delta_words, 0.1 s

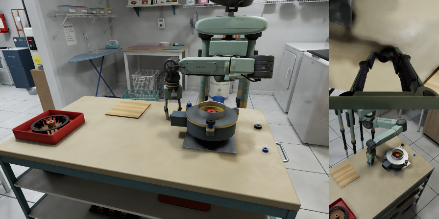R 29 436 876, 0 100 0, -100 0 -4, 45. Base. Camera 456, -1 42 91, 100 3 0

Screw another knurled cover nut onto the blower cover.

R right 1 up 1 tipaway 0 close 28
